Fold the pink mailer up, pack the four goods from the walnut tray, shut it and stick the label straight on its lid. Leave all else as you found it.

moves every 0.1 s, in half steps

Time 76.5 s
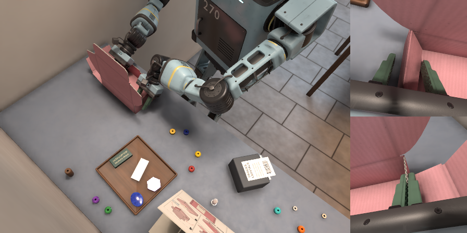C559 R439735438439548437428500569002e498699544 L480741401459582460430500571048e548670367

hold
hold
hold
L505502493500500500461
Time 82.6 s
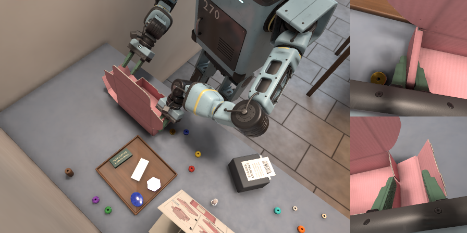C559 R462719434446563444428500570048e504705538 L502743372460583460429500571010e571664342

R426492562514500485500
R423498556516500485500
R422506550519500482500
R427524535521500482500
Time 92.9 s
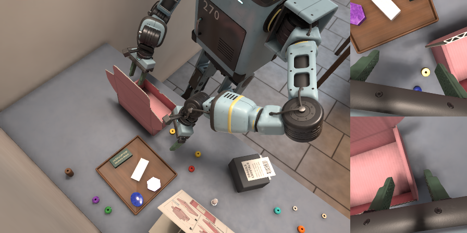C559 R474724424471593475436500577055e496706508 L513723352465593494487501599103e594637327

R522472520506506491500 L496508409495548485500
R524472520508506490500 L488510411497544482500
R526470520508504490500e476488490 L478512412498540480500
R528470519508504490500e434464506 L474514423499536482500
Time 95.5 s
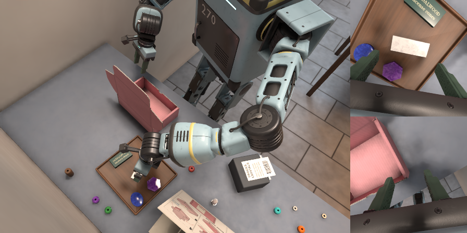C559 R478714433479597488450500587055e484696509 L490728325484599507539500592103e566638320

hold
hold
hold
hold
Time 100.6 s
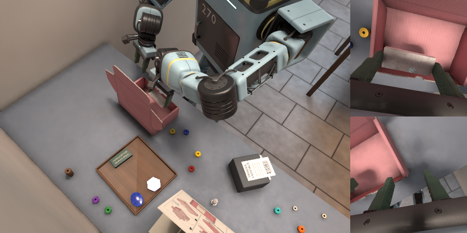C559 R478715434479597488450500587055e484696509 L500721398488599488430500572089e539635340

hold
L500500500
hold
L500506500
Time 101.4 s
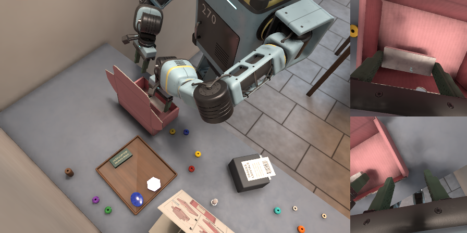C559 R478714434479597488450500587055e484696509 L500734398488599488430500571089e538643343

L500562498
L500550500
L502538500
L502524498
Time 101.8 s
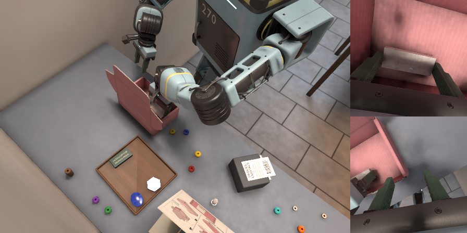C559 R478714434479597488450500587055e484696509 L501744397488599488430500571089e537650345

L500512500
hold
hold
L500500500
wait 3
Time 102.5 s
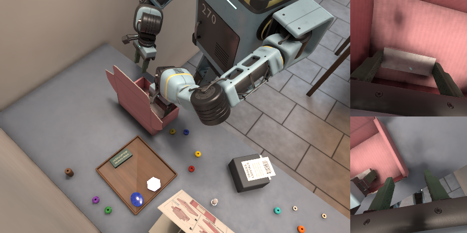C559 R478714434479597488450500587055e484696509 L500745397488599488430500572090e537651345

L500500500500500500509
hold
hold
hold
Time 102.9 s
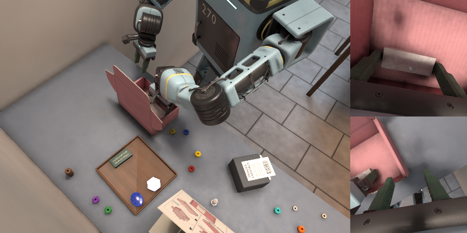C559 R478714434479597488450500587055e484696509 L500745397488598488430500572099e537651345

R499500504 L500490500
R497500515e485486521 L500468500
R491500530e473470541 L500438498
R486500545e468460561 L503408493502506500500
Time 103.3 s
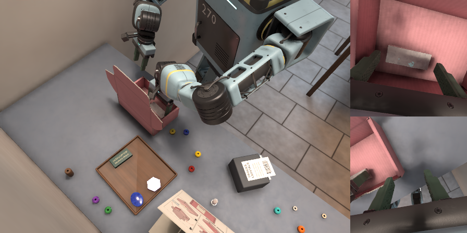C559 R476714438478597488450500587055e481693514 L501735397487599488430500572099e538646343

R485500555e468452571 L510398476504520497500
R486500557e471444574 L524418439507542495500
R483500556e478446571 L534442407507560495500
R485500555502502498500e494458568 L538458392505564493500
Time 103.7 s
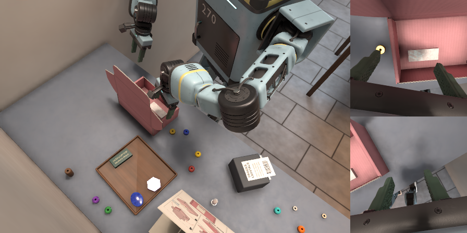C559 R473714449478597487450500587055e475681529 L505720385487599496453498588099e551631330

R487500553 L535470386501564492500
R487498541 L526474384497564492500
R500500502500500500500 L500500502500500500500
L485506553
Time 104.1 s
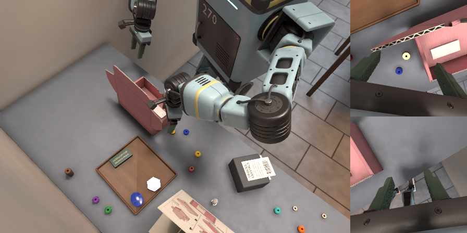C559 R472714454479597488450500587055e475678536 L509716372489599501477497597099e565626321

hold
hold
hold
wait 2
R496500499e521532492
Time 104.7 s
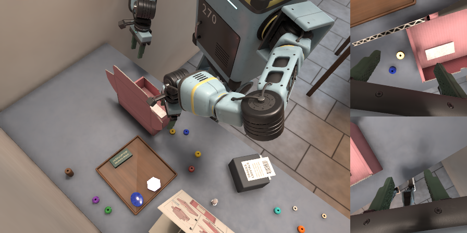C559 R472714454479597488450500587055e475678536 L509716373489599499476498597099e562627323

Re536552487
Re540552485
Re540548483
Re541548481
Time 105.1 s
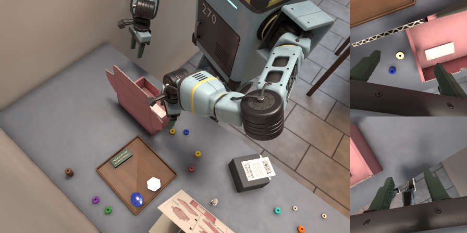C559 R472714454480597488450501587055e483689533 L509716373489599499476498597099e562626323

Re530534485
hold
hold
L504496477500512500500
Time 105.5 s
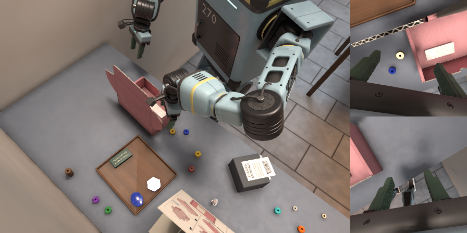C559 R472714454480597488450500587055e487693531 L509716373489599499476498597099e562627323

L507492450500526502500
L508490421500540502500e561484475
L505490400498550502500e565484476
L491494390496556503500
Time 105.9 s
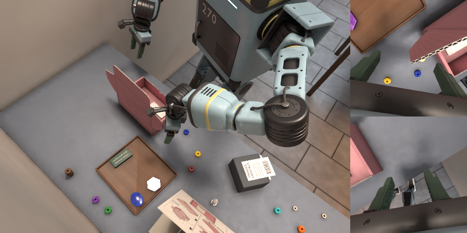C559 R472714454479597488450500587055e487693531 L510714354488599503508498600099e574624318

L475504395494558501500
L447512410492556501500
L423522430494552503500
L405530456496546503500e425528525
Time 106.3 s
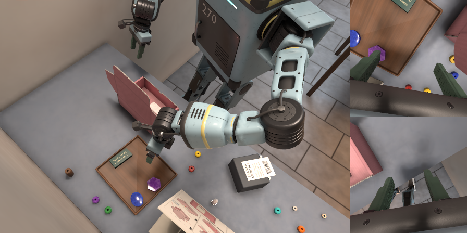C559 R472714454479597488450500587055e487693531 L498717336488599505547502589099e574627318

L397534478498542502500e411534538
L393534495501538504500
L397534502505536503500
L420536506504530501500
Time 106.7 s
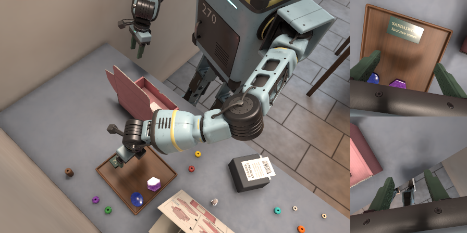C559 R472714454479597488450500587055e487693531 L476725334489599510569500572099e555637327

L443532508504524501500
L471520507502514502500
L491508504
hold
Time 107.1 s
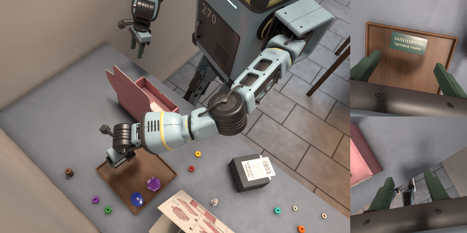C559 R472714454479597488450500587055e487693531 L470728334489599513575500566099e547644334

hold
L485528517
L471554530
L476564527
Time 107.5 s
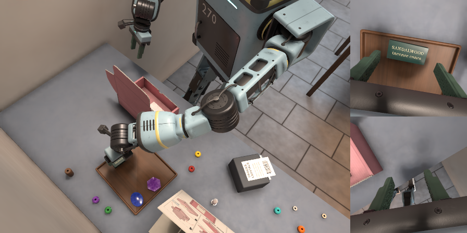C559 R472714454480597488450500587055e487693531 L466736338489599513575500566099e543649339

L488556510500498500500
L496544503
L500532500
L500516500
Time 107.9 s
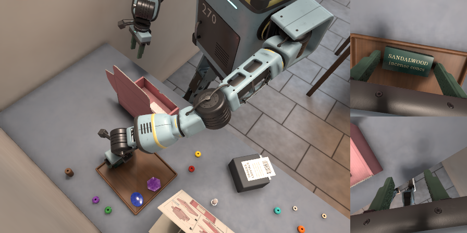C559 R472714454479597488450500587055e487693531 L466744339489599513574500567099e540656345

L500506500
hold
hold
L500500500500500500497
hold
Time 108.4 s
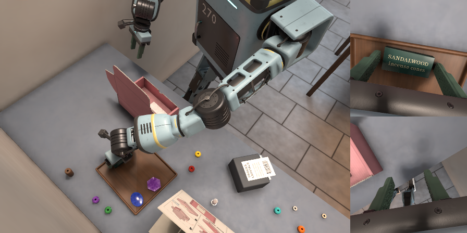C559 R472714454479597488450500587055e487693531 L466745339489599513574500567095e540657345

L500500500500500500497
hold
L500500500500500500497
hold
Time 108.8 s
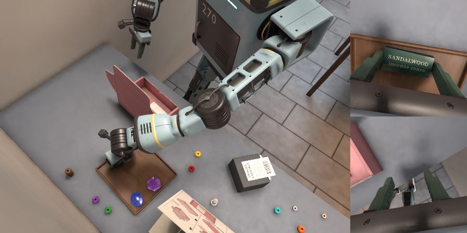C559 R472714454479597488450500587055e487693531 L466745339489599513574500567089e540657345

L500500500500500500497
hold
L500500500500500500497
hold
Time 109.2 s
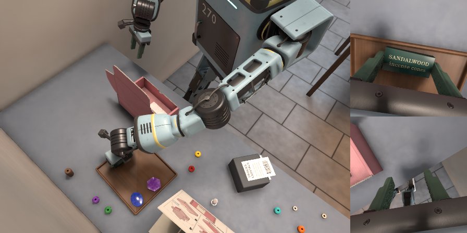C559 R472714454479597488450500587055e487693531 L466745339489599513574500567084e540657345

L500500500500500500497
hold
L500498500500500500497
L500486500e502482487
L500470500500500500497e504470479
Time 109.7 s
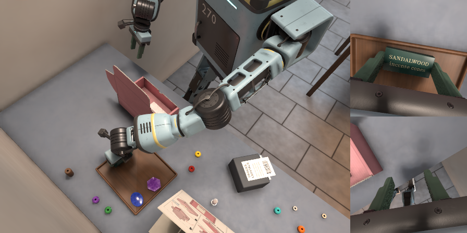C559 R472714454480597488450500587055e487693531 L466743339489599513574500567083e540655344

L502450498e511460472
L508436497500496500500e520450464
L534438488500482500500e543442444
L566450480502468498500e567440429
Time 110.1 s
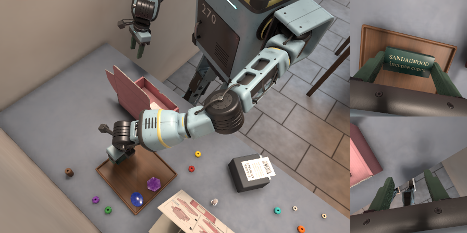C559 R472714454479597488450500587055e487693531 L469732338488599512570500571083e545645335

L586456479502460498500e581440429
L597464485501456496500e585446438
L600466492501456496500e584450448
L600470501503456493500e582454459
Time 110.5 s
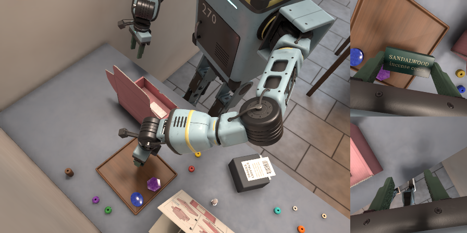C559 R472714454479597488450500587055e487693531 L489723335487599508544499590083e564632322

L600472513501454492500
L598474525501452492500e578480472
L586476548499452492500e564492481
L569480567499452492500e533492490
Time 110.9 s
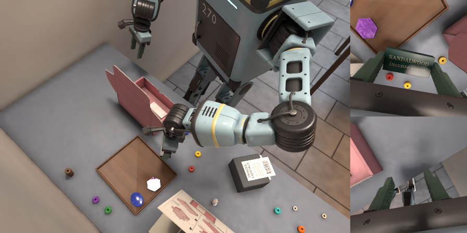C559 R472714454479597488450500587055e487693531 L511716343490599503506497600083e580627316

L541484584497452494500e494488501
L515494597497452496500e455494512
L485496600498454500500e427498525
L468504597498458500500
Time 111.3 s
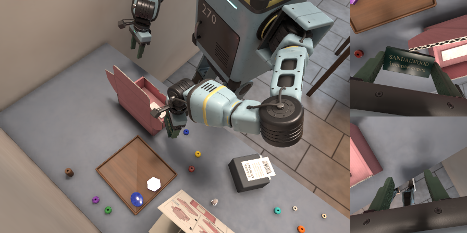C559 R472714454479597488450500587055e487693531 L512715363491600498471500596083e572625318

L455508591496458503500
L446512587497458505500
L435516581497458507500e405520561
L430520573497458507500e410522567
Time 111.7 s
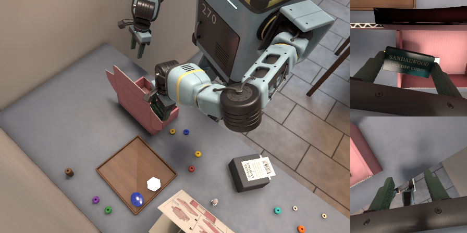C559 R472714454479597488450500587055e487693531 L500718381489599491443501582083e551629330

L441520557497464507500
L458522538497472507500
L475512519499484504500
L491506506
